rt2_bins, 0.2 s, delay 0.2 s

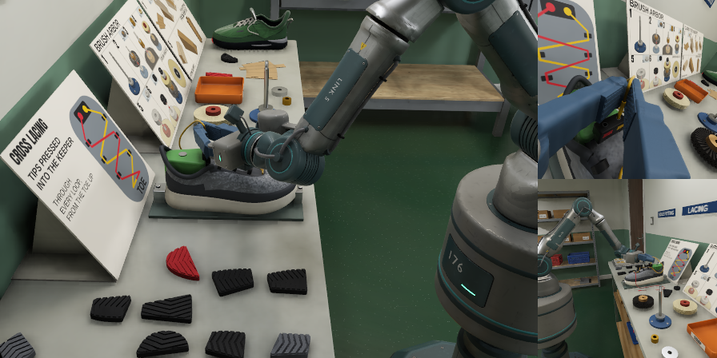R 645 -271 1010, 42 -90 -15, -90 -43 3, 3. Base. Camera 849 650 1502, -29 -79 -54, -94 34 2

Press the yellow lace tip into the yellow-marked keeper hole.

0 128 128 127 128 128 128 246 128 128 128
